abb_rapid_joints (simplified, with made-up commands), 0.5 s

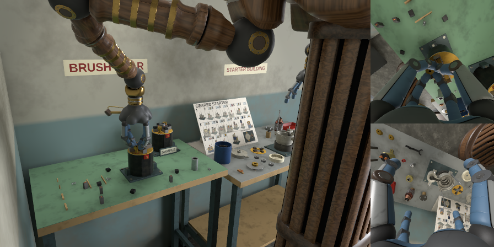R joints 107 65 -77 121 74 -113 -56, 390 -636 1060, 0 0 -100, 44 90 0, 195, tips 0 -110 179, 109 0 179, 0 109 179, -109 0 179. L joints 64 105 -122 123 85 -55 -109, 532 361 947, 1 -1 -100, 97 26 1, 16, tips 0 15 177, 10 15 173, -1 -21 175, -13 1 176. Torso joints 395. Base. Camera -393 791 1373, 77 -56 -31, -58 -81 3
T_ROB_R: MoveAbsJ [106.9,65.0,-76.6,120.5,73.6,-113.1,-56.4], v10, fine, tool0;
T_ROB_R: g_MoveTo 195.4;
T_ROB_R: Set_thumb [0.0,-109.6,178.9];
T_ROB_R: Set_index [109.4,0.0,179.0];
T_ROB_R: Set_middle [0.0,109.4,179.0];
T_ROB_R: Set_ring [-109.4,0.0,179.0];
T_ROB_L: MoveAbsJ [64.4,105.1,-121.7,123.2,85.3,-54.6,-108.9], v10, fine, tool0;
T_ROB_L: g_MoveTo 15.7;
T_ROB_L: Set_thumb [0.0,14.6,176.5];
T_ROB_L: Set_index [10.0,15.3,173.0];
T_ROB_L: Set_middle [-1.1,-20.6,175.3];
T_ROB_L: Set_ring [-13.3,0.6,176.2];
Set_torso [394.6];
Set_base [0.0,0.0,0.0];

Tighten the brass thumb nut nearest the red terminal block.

T_ROB_R: MoveAbsJ [106.8,65.1,-76.4,120.9,73.8,-113.3,-55.9], v10, fine, tool0;
T_ROB_L: MoveAbsJ [64.5,105.9,-122.0,123.4,86.2,-54.5,-120.5], v10, fine, tool0;
T_ROB_L: g_MoveTo 0.0;
T_ROB_L: Set_thumb [-1.0,-6.0,163.1];
T_ROB_L: Set_index [-16.6,0.2,154.3];
T_ROB_L: Set_middle [-0.3,6.9,157.0];
T_ROB_L: Set_ring [14.8,0.2,155.1];
Set_torso [393.0];
Set_base [0.1,-0.6,-0.1];
